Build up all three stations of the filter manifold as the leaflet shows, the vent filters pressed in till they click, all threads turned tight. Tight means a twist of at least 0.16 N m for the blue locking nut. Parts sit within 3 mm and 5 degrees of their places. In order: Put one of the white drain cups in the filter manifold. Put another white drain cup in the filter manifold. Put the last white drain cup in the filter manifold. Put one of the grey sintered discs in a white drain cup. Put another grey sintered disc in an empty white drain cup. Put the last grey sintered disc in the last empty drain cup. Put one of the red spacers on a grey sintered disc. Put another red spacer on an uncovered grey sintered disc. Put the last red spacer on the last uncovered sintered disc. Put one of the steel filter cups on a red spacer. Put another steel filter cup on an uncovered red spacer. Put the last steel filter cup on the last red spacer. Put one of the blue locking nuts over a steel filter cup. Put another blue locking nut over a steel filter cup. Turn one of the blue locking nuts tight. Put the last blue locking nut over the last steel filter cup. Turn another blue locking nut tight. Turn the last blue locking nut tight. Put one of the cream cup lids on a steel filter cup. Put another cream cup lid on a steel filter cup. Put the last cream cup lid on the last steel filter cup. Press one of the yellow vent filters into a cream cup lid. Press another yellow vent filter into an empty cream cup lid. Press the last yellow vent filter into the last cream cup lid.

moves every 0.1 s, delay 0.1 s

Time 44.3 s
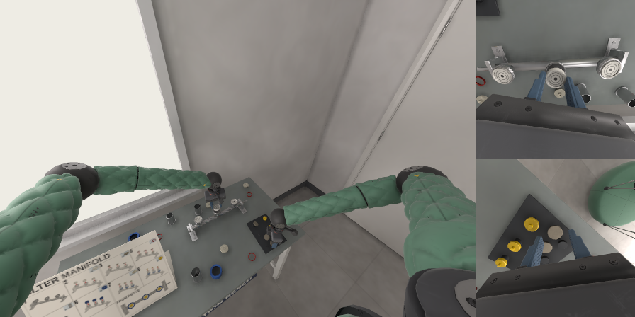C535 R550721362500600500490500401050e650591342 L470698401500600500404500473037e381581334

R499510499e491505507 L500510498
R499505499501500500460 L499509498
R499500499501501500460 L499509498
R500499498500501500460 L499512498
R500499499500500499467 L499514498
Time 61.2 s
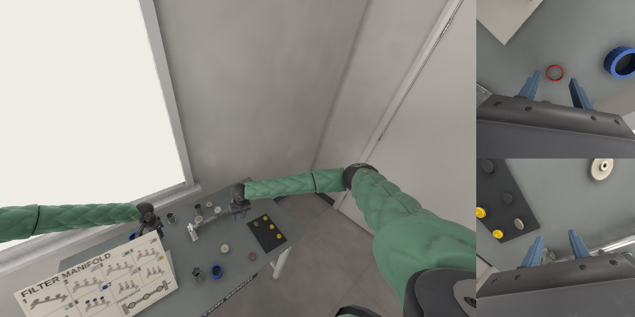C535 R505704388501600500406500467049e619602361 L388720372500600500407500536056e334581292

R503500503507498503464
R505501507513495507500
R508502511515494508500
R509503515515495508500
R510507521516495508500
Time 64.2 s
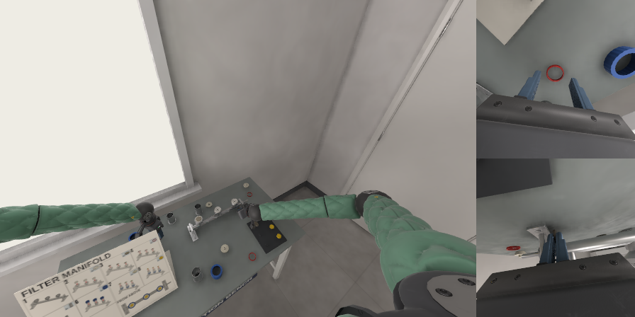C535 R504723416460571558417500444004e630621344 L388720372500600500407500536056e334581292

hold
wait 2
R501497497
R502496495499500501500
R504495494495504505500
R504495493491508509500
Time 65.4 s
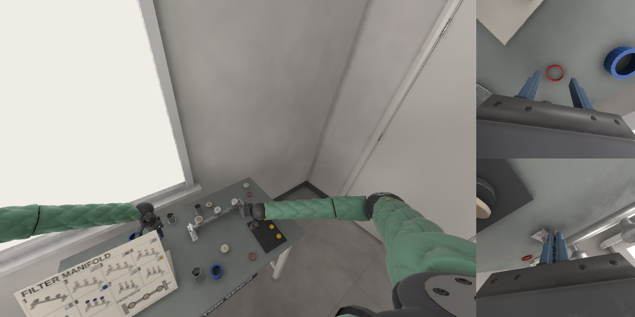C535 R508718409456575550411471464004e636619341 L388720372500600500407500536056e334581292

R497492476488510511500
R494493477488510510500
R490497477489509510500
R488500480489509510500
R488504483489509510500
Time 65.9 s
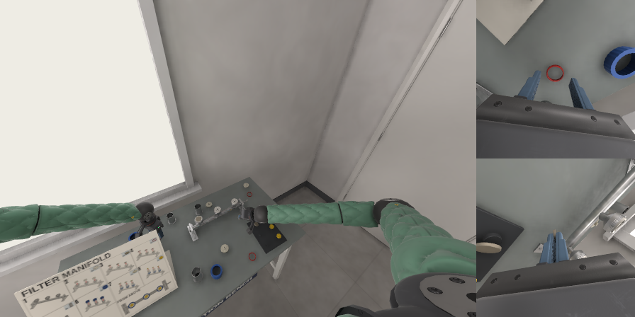C535 R504716397449575542415449489004e641621335 L388720372500600500407500536056e334581293

R489506486488510511500
R492507490489510511500
R495508493489510510500
R497507496489510510500
R498505498489509510500e495505501
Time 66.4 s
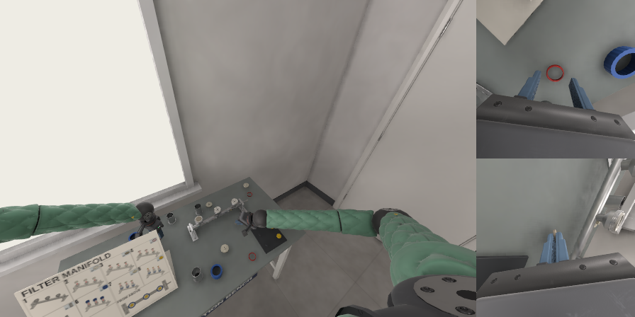C535 R500720391442573536427434517004e640629330 L388720372500600500407500536056e334581293

R500504498490508509500e495502503
R500503498493506506500
R500503498
R500502499
R500501499
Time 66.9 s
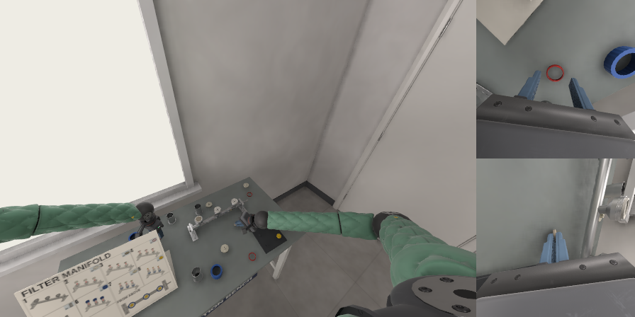C535 R499723391437571533437429533004e640631328 L388720372500600500407500536056e334581293

hold
hold
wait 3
R500501499500500500510
R500501499500500500508
hold
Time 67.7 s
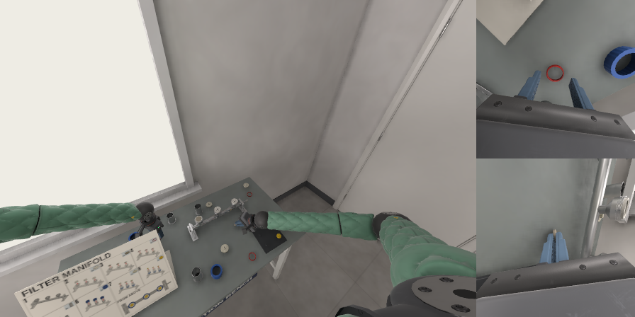C535 R499723391437570533438429533004e640631328 L388720372500600500407500536056e334581293

R500500499
R502497498
R504495496500500499508
R506493495
R507493494500499499520
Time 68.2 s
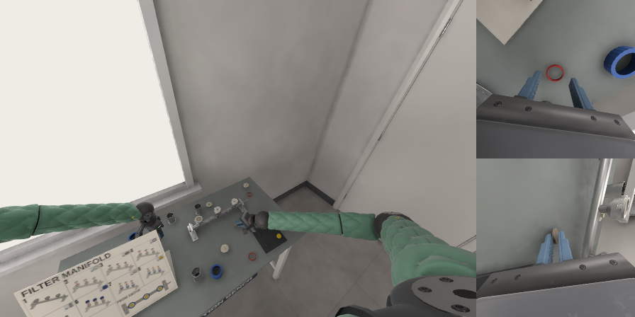C535 R501722390438571533437429533019e642630327 L388720372500600500407500536056e334581293

R506494495498496493500
R504495497496494487513
R503494498495493484500
R503493497495492483504
R501489499495491483500e478479533
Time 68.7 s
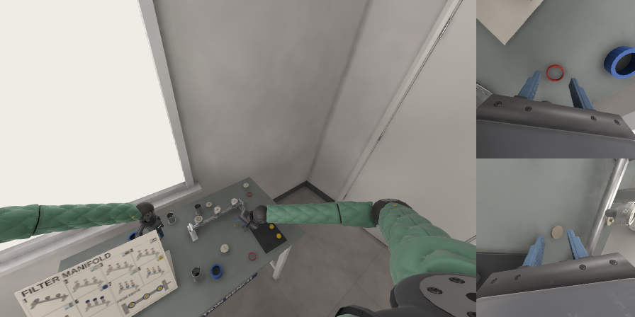C535 R503720389450583523422445530049e640622336 L388720372500600500407500536056e334581293

R497488501495492483500e474482533
R493492503495492483500
R491499504494492483500
R494504503494492483500
R496505501495492483500
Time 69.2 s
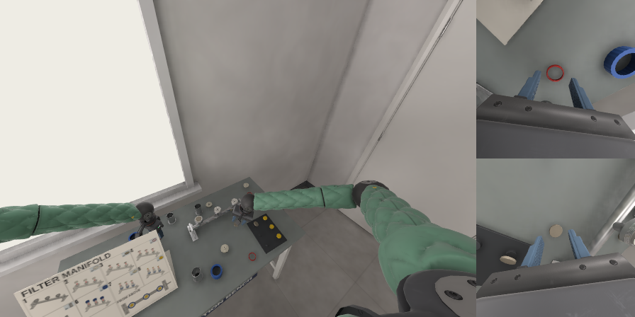C535 R501717391476597509405475521049e628614351 L388720372500600500407500536056e334581293

R498504500495492483500
R500502499496493484500
R500500499498496490500
hold
hold
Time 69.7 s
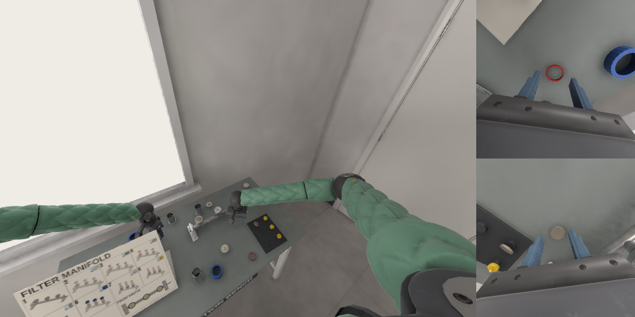C535 R501720391501600500401501510049e613613359 L388720371501600500407501536056e335581292

hold
hold
hold
hold
R500503501
R499507502
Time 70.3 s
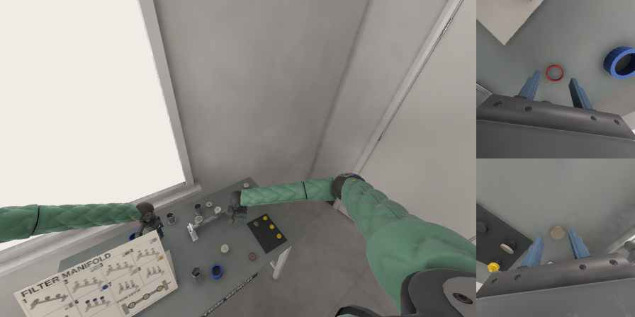C535 R501720391500600501401500510049e612613360 L388720372500600500407500536056e335581292

R499511502e488506502
R499512502e487506502
R500509501e490506501
R501506500500500501460
R501502499500500500460
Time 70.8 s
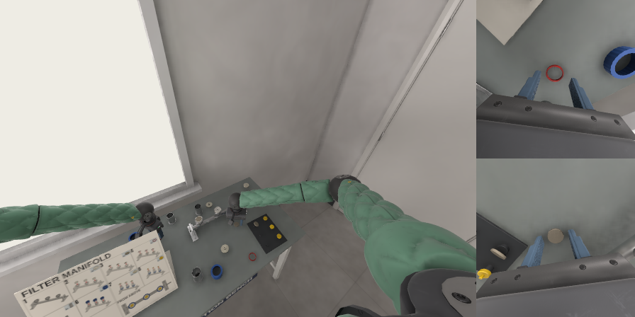C535 R500726392500600500401500510049e610616359 L388720372500600500407500536056e335581292

R501500498500501500460
R500499499500501500490
R501499499500500500490
R501499499500500500490
hold
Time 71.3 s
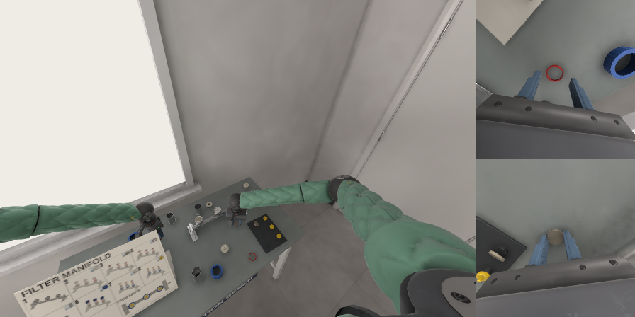C535 R500727392500600500401500511030e610616359 L388720372500600500407500536056e335581292

hold
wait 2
R501492499500499500500
R500483499500498500500
R497468501500495500500
R494458502500491500500e497481511
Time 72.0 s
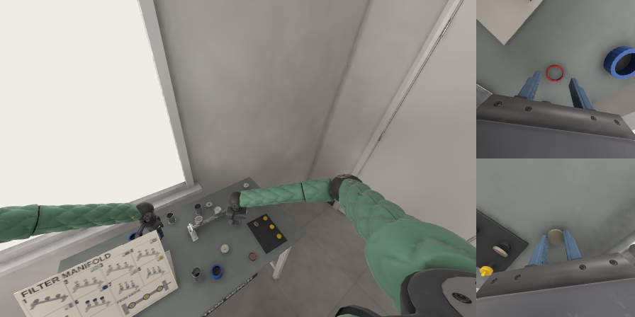C535 R500722392500600500400500509030e610614360 L388720372500600500407500536056e335581292

R486453504500489500500e490478515
R477454506500488500500e482482516
R467460510499488500500e469487518
R460468512499488500500
R459478513500490500500
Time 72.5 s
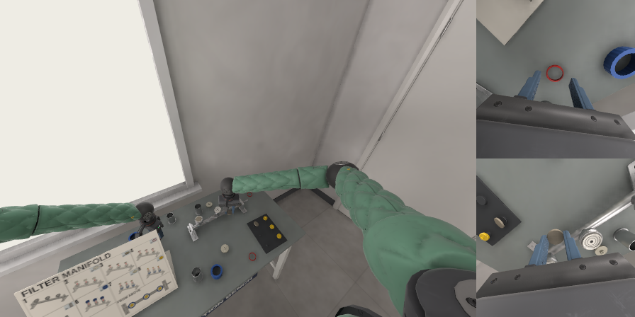C535 R487699397500600500401500487030e606604367 L388720372500600500407500536056e334581292

R462485512501491500500
R473495508501493500500
R484502505500495500500
R493504502500497501500
R499503500
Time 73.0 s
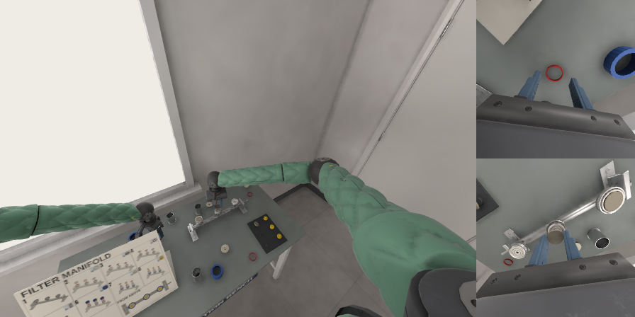C535 R472696401500600500404500474030e591603372 L389720371501600500407501536056e335581292

hold
hold
hold
hold
hold
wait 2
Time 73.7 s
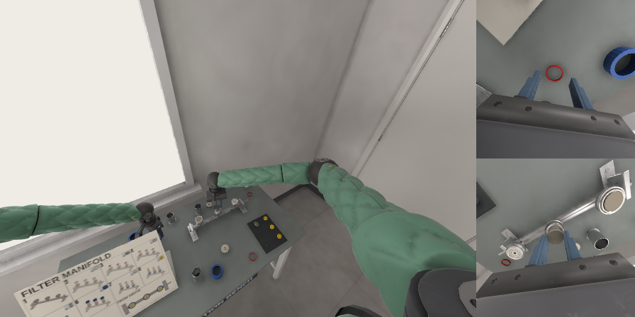C535 R472697401500600500404500473030e590604372 L388720371501600500407501536056e335581292

hold
L502498499
R502499500 L503498499
hold
R502498499 L502498500
hold
L501498499
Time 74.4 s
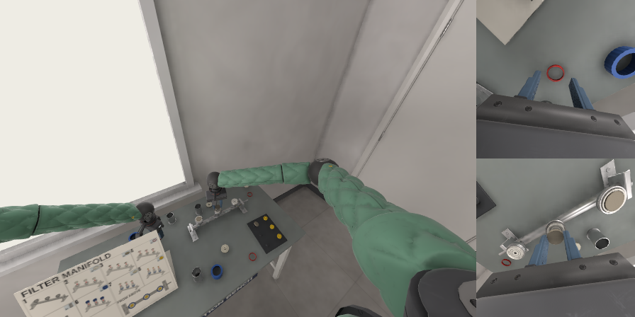C535 R472697401500600500404500473030e590604371 L389720372501600500407501536056e335581292

R501500499
R500504500e489502502
R500508500
R500509499
R501510499
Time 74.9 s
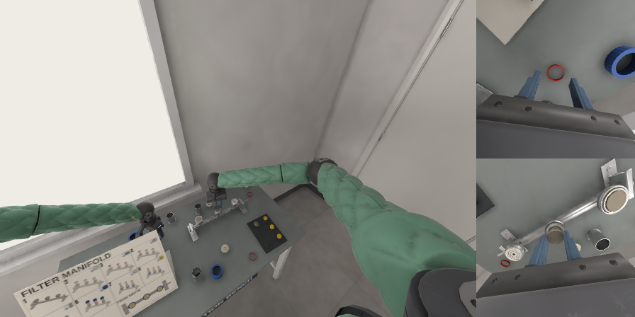C535 R472699402500600500404500474030e589604372 L389720372501600500407501536056e335581292

R502509499
R502508499
R502508499
R502510499
R502511499 L501499500
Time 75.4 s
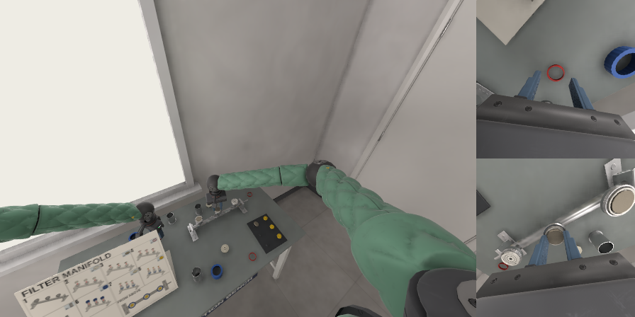C535 R471702403500600500404500474030e588606372 L389720372500600500407500536056e335581293

R502509499
R502505499
R502502499
R502501499
hold
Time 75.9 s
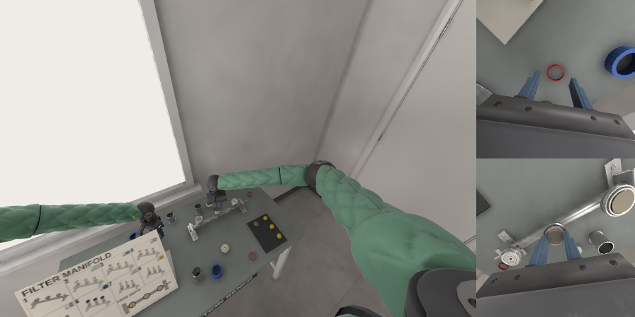C535 R471702402500600500404500474030e588606372 L389720372501600500407501536056e335581293

hold
hold
hold
R502500499500499500513
hold
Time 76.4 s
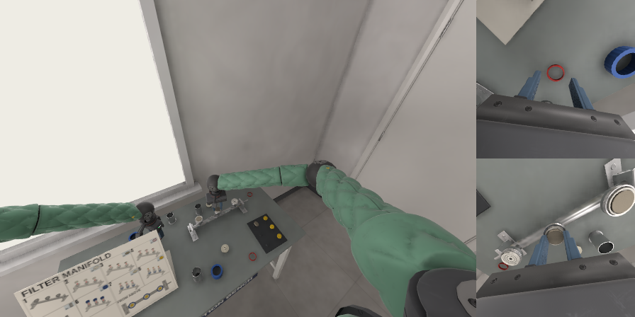C535 R471702402500600500404500473030e588606371 L389720372501600500407500536056e335581293

R501499499500500500500
R501496499
R502491499500501500500
R505487499500504501506
R513488497499509503500
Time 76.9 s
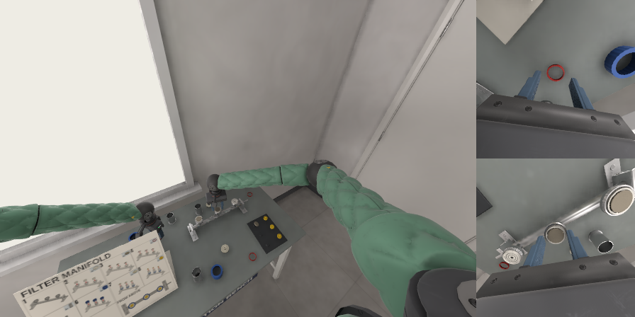C535 R472700402500600500403500474049e589605371 L389720371501600500407501536056e335580292

R522493496498514504500e521501494
R529498496497517505500e526503491
R529502496497518505500
R530505495496518505500
R528506495496518505500
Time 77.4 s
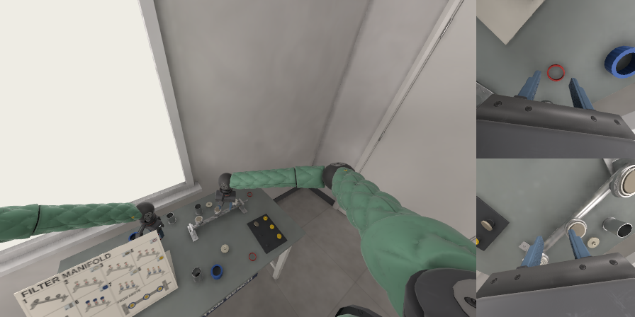C535 R484699400492600497400492503049e603605367 L389720372500600500407500536056e335581292

R528506496496518504500
R527506495496517504500
R528506495495517504500e522504487
R529506495495518504500e522503487
R528505496494517504500e521504486
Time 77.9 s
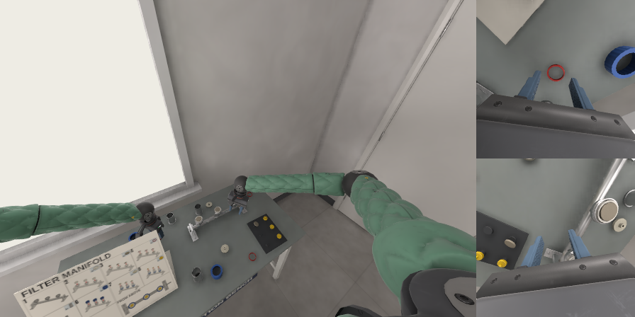C535 R499703398482598493408486537049e620608358 L389720372500600500407500536056e335581292

R529506495494517504500e521505485
R528506495494517504500e520504485
R528506495493517504500e519504485
R528506495493517503500e517503486
R528507495493517503500e516502486
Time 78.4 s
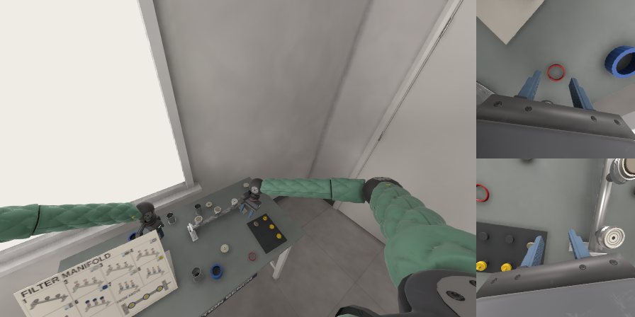C535 R516707396471595488428487568049e637608347 L388720372500600500407500536056e334581292

R527506495492517503500
R526507495492516503500
R526510494492517503500
R524511494492516502500
R519514494492514502500
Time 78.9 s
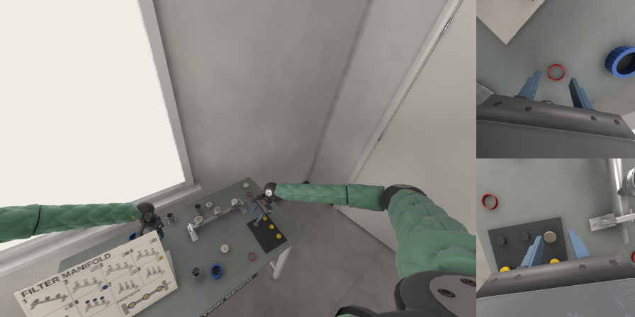C535 R529712394462591485452495587049e645608340 L388720372500600500407500536056e334581293

R511513495494511502500
R504510496496508501500
R499504498498504500500
hold
hold
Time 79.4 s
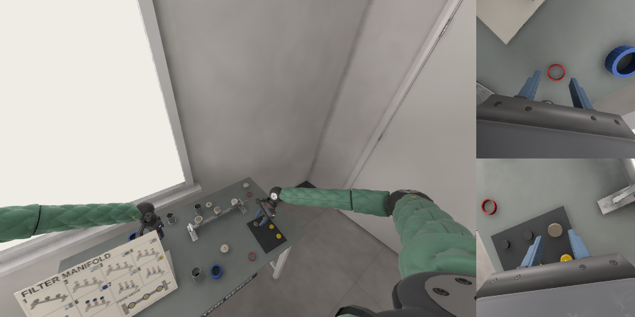C535 R533718392458589483466502594049e648611336 L388720372500600500407500536056e334581293

R500499499500500500500
hold
hold
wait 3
R498498498 L498500498
R497498498
